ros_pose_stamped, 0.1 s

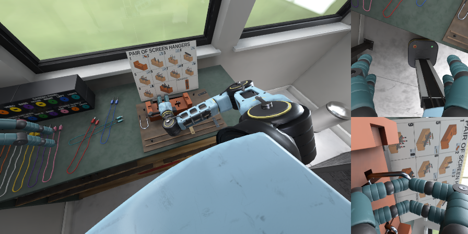R 504 -233 111, 91 -31 -28, 24 -17 96, 0, tips 19 -7 109, 19 6 108, -19 4 107, -19 -5 107. L 361 199 379, 0 0 -100, 0 -100 0, 112, tips 19 66 131, 19 -66 131, -19 -66 131, -19 66 131. Base. Head -36 58. Camera 109 -40 629, 42 -31 -85, -59 -81 0
right_pose: {position: {x: 0.5036, y: -0.2333, z: 0.1107}, orientation: {x: 0.671, y: 0.436, z: 0.370, w: 0.472}}
right_gripper: {position: 0.0000}
right_thumb: {thumb_x: 0.0186, thumb_y: -0.0073, thumb_z: 0.1089}
right_index: {index_x: 0.0186, index_y: 0.0059, index_z: 0.1076}
right_middle: {middle_x: -0.0186, middle_y: 0.0045, middle_z: 0.1069}
right_ring: {ring_x: -0.0186, ring_y: -0.0047, ring_z: 0.1072}
left_pose: {position: {x: 0.3608, y: 0.1991, z: 0.3792}, orientation: {x: 1.000, y: 0.000, z: -0.001, w: 0.000}}
left_gripper: {position: 0.1117}
left_thumb: {thumb_x: 0.0185, thumb_y: 0.0661, thumb_z: 0.1310}
left_index: {index_x: 0.0186, index_y: -0.0661, index_z: 0.1311}
left_middle: {middle_x: -0.0186, middle_y: -0.0661, middle_z: 0.1311}
left_ring: {ring_x: -0.0186, ring_y: 0.0661, ring_z: 0.1310}
base: {forward: 0.0000, left: 0.0000, turn_left: 0.000}
head: {pan: -0.632, tilt: 1.019}

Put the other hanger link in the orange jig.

right_pose: {position: {x: 0.4969, y: -0.2312, z: 0.1065}, orientation: {x: 0.683, y: 0.445, z: 0.357, w: 0.457}}
right_thumb: {thumb_x: 0.0186, thumb_y: 0.0072, thumb_z: 0.0934}
right_index: {index_x: 0.0186, index_y: -0.0121, index_z: 0.0936}
right_middle: {middle_x: -0.0186, middle_y: -0.0125, middle_z: 0.0899}
right_ring: {ring_x: -0.0186, ring_y: 0.0126, ring_z: 0.0897}
left_pose: {position: {x: 0.3607, y: 0.1992, z: 0.3792}, orientation: {x: 1.000, y: 0.000, z: -0.001, w: 0.001}}
